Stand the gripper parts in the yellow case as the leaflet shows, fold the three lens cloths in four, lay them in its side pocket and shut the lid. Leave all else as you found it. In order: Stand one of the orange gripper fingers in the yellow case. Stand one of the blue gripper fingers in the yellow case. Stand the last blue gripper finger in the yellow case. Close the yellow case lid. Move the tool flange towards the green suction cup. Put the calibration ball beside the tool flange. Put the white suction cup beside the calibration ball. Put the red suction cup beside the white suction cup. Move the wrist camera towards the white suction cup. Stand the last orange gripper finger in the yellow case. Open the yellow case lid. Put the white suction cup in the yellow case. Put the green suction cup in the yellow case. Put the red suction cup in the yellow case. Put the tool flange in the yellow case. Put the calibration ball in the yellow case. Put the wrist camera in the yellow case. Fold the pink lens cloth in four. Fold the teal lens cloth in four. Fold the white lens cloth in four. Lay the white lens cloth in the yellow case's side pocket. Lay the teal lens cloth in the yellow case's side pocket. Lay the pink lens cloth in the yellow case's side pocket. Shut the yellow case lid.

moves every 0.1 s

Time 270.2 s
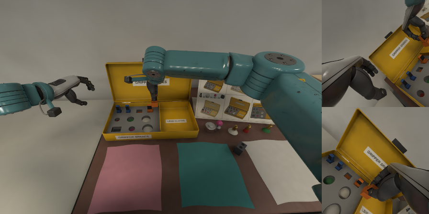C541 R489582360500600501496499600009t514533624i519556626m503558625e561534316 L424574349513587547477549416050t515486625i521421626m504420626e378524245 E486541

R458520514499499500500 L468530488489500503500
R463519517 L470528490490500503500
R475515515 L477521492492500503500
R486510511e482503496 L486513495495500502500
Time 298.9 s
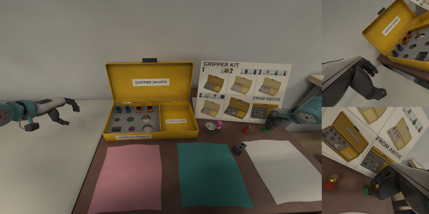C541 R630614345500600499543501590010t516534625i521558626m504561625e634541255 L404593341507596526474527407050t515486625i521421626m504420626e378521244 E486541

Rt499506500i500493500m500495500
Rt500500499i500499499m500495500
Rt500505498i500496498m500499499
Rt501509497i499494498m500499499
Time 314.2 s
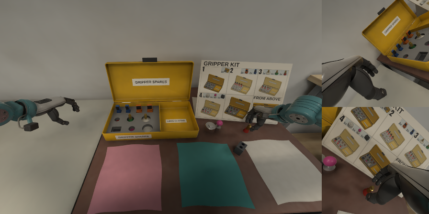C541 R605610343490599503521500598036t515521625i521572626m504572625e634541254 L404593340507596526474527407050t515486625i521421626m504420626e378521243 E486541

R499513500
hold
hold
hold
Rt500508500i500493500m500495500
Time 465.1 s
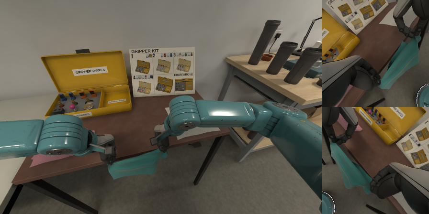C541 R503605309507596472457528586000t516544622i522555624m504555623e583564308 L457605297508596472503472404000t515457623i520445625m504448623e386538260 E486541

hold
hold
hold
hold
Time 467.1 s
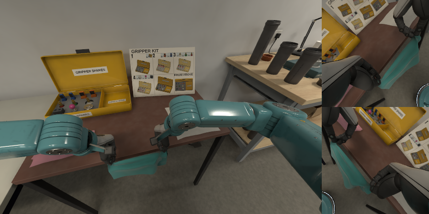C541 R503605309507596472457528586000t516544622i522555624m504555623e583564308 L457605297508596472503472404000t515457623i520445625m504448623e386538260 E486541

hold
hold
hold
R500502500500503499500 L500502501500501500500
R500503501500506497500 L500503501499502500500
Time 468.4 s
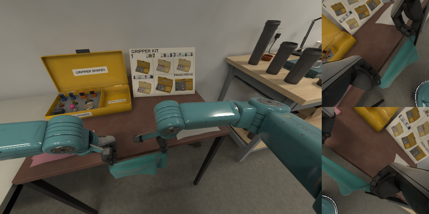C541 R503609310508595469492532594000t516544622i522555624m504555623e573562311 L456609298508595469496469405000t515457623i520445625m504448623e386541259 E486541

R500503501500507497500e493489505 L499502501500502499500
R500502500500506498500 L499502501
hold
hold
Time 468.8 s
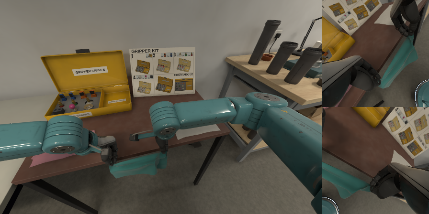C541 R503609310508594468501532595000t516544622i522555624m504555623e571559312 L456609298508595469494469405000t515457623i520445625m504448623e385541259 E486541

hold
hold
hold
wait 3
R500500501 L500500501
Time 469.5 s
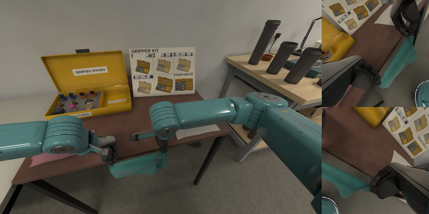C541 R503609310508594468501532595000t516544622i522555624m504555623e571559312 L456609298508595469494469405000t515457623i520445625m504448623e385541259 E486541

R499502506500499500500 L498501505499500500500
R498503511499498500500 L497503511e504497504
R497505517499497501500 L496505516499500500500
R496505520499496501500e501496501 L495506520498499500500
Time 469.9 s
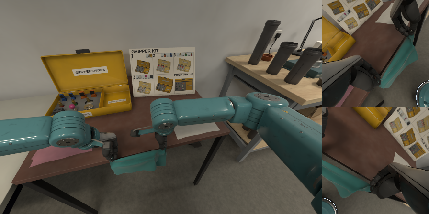C541 R502611315509594467497533594000t516544622i522555624m504555623e571559312 L455611304508594467494468406000t515457623i520444625m504448623e387541260 E486541

R495506521498496501500 L494506521
R494505522498496501500 L494505522499499500500
R495505522499497501500 L494505521499499500500
R495504522499498501500 L494504521499500500500
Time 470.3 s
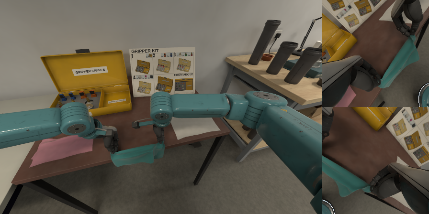C541 R499613324510593465492536593000t516544622i522555624m504555623e570558313 L453613313509593465495465406000t515457623i520445625m504448623e389542263 E486541

R495503522 L495504522499500500500
R495503523 L495503522
R495502523500500500500 L494502522499500500500
R495502522499500500500 L494502522
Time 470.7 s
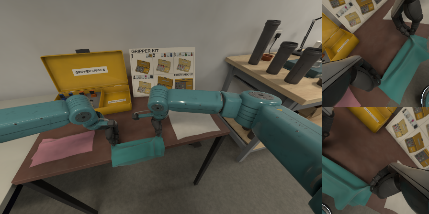C541 R497614334510593464492537593000t516544622i522555624m504555623e567558313 L450614322509592463495463407000t515457623i520445625m504448623e393544266 E486541

R495502522 L494502522e510500508
R495503522 L494502522500500500500e510500508
R495502522500500500500 L494502522e511502508
R494502522 L495503522499500500500
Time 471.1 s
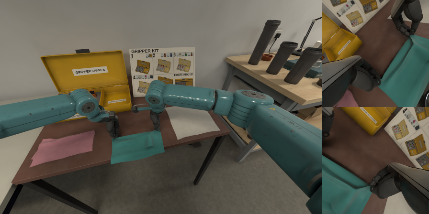C541 R495615343510592463492538592000t516544622i522555624m504555623e562558314 L448615332509592462495463407000t515457623i520445625m504448623e398545270 E486541

R495502522499500500500 L494502522
R495503522 L494502522
R495502522 L494502522
R495502522 L495502521
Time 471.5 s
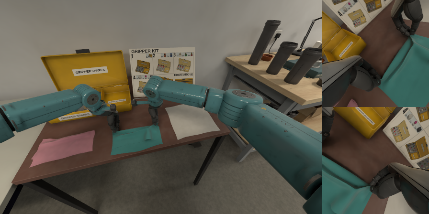C541 R492616353510592462492539592000t516544622i522555624m504555623e555557314 L445616341509592461495462408000t515457623i520445625m504448623e404547274 E486541

R495502520 L495501520
R496501518 L495501518
R497501514 L496501514
R498501510 L498501510
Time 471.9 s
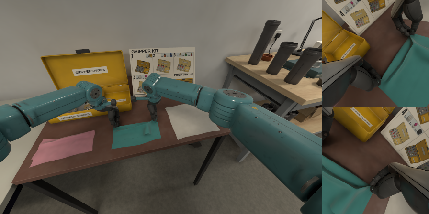C541 R491617360510592462492539592000t516544622i522555624m504555623e548557313 L444617348510592461495462408000t515457623i520445625m504448623e411549277 E486541

R499500505
R499500502 L499500502
hold
hold
hold
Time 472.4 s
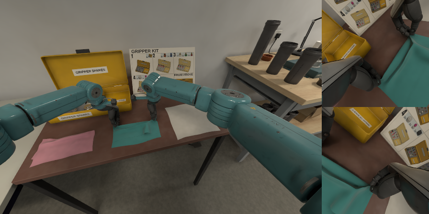C541 R490617361510592462492539592000t516544622i522555624m504555623e547556313 L444617349509592462495462408000t515457623i520445625m504448623e412549278 E486541

R501500500
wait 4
R500499501 L499500500500500499500i500512495
Rt501506498i499495498m500501500 L499499501t502492497i500507497m500498500
R499498501t500494501i499503500m500507501 Lt501504500i501498499m500492501
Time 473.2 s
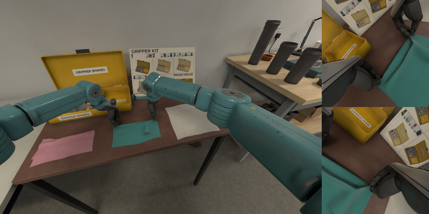C541 R490617361510592462492539592000t516544622i522555624m504555623e547556313 L443617349510592462495462408000t515457623i520444625m504447623e412549278 E486541

Rt500486503i499509501m500510502 L500498501t500513502i501492500m500489502
R499498501t500484503i500510501 L500498502t500515502i501491501m500491502
R499498501500499500500i500507501 L501498502
Rt500496500 Lt500504500i500498500
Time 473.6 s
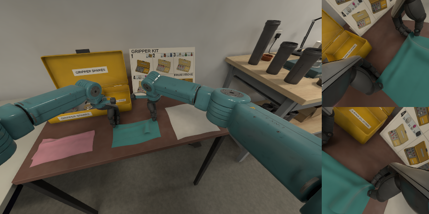C541 R490616361510592462491539592021t515529625i521565625m504565625e546556313 L443616350510592462494462408019t515470624i522436626m504436625e413549278 E486541

hold
hold
hold
R500494501502499501500 L500494500503499501500
R500488501505498503500e515493504 L500488500506498502500
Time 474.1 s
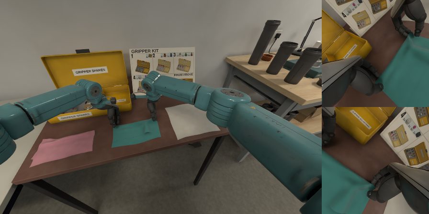C541 R490615361510592463490538592022t515528624i521566625m504565625e547556313 L443615350510592463495463407020t515471624i521436625m504436625e412549278 E486541

R501486498509496504500 L500486498509497503500e482484493
R501487494511494504500 L502487495510496503500
R502490492512494504500 L503489492511495503500
R503492491512494505500t500498500i500502500m500503500 L503493490512494504500t500504500i500496500m500496500
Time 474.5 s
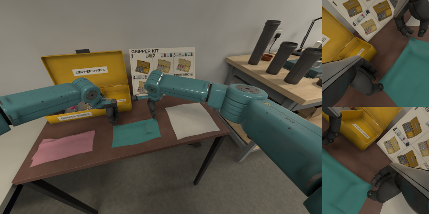C541 R490610360507597479481522596022t515528624i521566625m504565625e558554315 L444610349507597478502477403020t515471624i521436625m504436625e403542274 E486541

R503494490511493505500t500492500i500508500m500508500 L503494490513494504500t500509500i500491500m500491500
R503495490511493504500t500491500i500508500m500509500 L504495490512495504500t500509500i500491500m500491500
R503495491511493503500 L503495491511495503500
R502496492509494504500 L503496492510496503500
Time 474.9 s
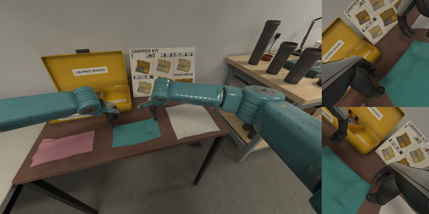C541 R491607357502600496471504596038t515520624i521573626m504574625e568555314 L445607345502600496511496401038t515480624i521427625m504427625e398540270 E486541

R502497494507496503500 L502497494507497502500
R502498495505497502500 L502498496505498501500
R501499497503498501500 L501499498503498501500
hold
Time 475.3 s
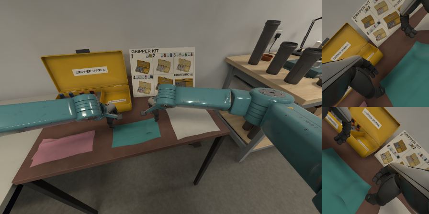C541 R492606355498600504466495594040t515519624i521574626m504575625e573556313 L446606344500600505514505401040t515480624i521426625m504426625e396540269 E486541

hold
hold
hold
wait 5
B500495500
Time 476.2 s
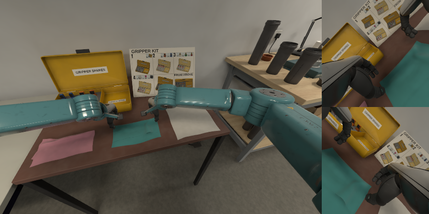C541 R492606355498600504466495594040t515519624i521574626m504575625e573556313 L446606344500600505515505401040t515480624i521426625m504426625e396540269 E486541

B500485499
L501500500 B500472499
B500461498
R502500501 B500452498
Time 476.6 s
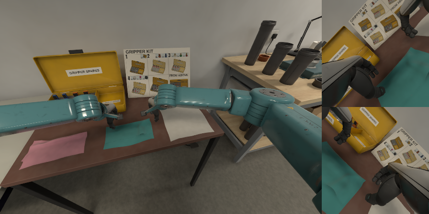C541 R492606355498600504466495594040t515519624i521574626m504575625e573556313 L446606344500600505515505401040t515480624i521426625m504426625e397540269 E486541

B501445498
B501440498
B500437497
B500437497
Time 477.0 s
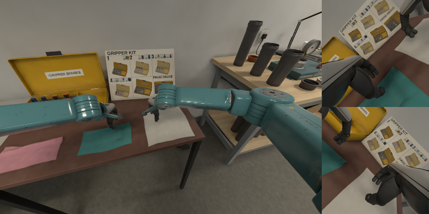C541 R492606355498600504466495594040t515519624i521574626m504575625e573556313 L446606343500600505515505401040t515480624i521426625m504426625e396540269 E486541

B500439498
B500443498
B500449498
B501457498
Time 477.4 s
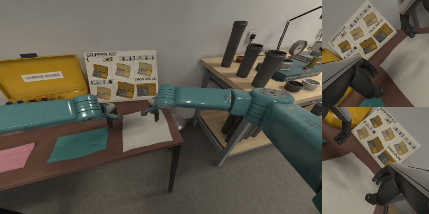C541 R492606355498600504466495594040t515519624i521574626m504575625e573556313 L446606343499600505515505401040t515480624i521426625m504426625e396540269 E486541

B501466498
B500478499
B500490500
hold
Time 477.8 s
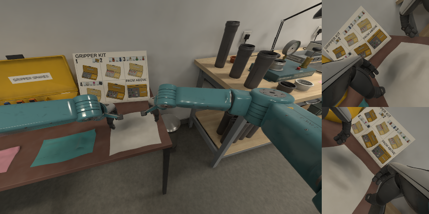C541 R492606355498600504466495594040t515519624i521574626m504575625e573556313 L446606343499600505515505401040t515480624i521426625m504426625e396540269 E486541

hold
L500500500
hold
hold
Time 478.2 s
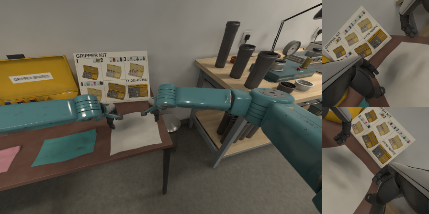C541 R492606355498600504466495594040t515519624i521574626m504575625e573556313 L446606343499600505515505401040t515480624i521426625m504426625e396540269 E486541

hold
hold
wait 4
R498508500500499500500 L498508499
R496516501 L496516499500499500500
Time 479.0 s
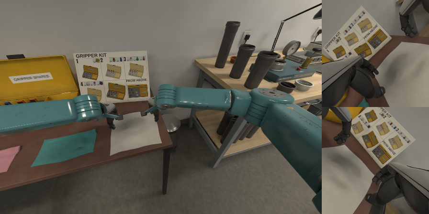C541 R492607355498600504465495594040t515519624i521574626m504575625e573556313 L446607343500600505515505401040t515480624i521426625m504426625e396541269 E486541

R496520501500498500500 L495520499499498500500
R497520501 L495519499
R497519501500499500500 L497520498
R498518501 L498519499
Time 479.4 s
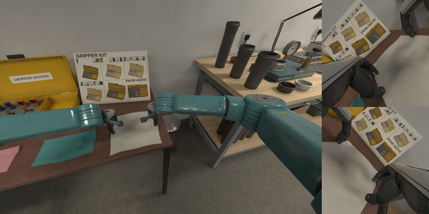C541 R490616356498600504464496593040t515519624i521574626m504575625e571561312 L444616343499600504516504401040t515480624i521426625m504426625e396546269 E486541

R499511500 L499512500
R500504500
hold
hold
hold
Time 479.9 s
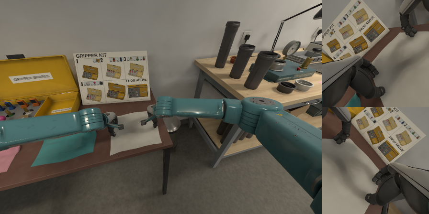C541 R490619356498600504464495593040t515519624i521574626m504575625e570562312 L444619343499600504516504401040t515480624i521426625m504426625e397547269 E486541

R500502500 L500502500
R500503500 L500503500
R500504500 L500504500
Rt500502500i500498500m500498500 L500505500t500498500i500502500m500502500
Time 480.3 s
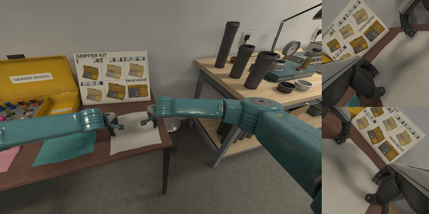C541 R490619356498600504464495593040t515519624i521574626m504575625e570563312 L444619343500600504516504401039t514480624i521426625m504426625e397548269 E486541

Rt500505500i500496500 Lt501496500
Rt500502500i500498500m500498500 Lt501489499i499506499m500504499
R501505501t501506499i500496499m500498499 Lt502482496i499510498m501505498
Rt500502500i500499500m500497500 L499504501t502486498i500508499
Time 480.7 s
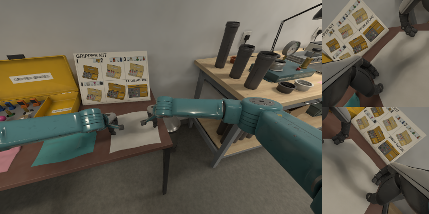C541 R490619356498600504463496593033t515523624i521570625m504572625e570563312 L444620343500600504516504401020t515468622i521435624m504431624e397548269 E486541

R501504501i500498500m500499500 Lt501490498i500506499m500504499
Rt501507499i500495499m500498499 Lt499513504i500494502m500498502
Rt500500501i500499500m500499500 L500503500t499517504i500491502
Rt500505500i500497500m500498500 Li501493502m500499501
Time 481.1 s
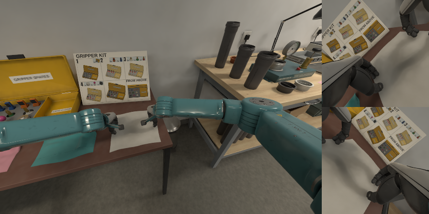C541 R490619356498600504463496593027t515526624i521567625m504570625e570563312 L444619343500600505516505401025t515470624i521430625m504430625e397548269 E486541

R500503500t500499501i500502501m500499501 L499506499t500514502i501500500
R500504500t500502500i500499500 L499506499t500506501i500503500m500503500
Rt501508498i500494498m500497499 Lt500499500m500501500
Rt500499500i500499500m500499500 L500505498t501492499i499505499m500502500
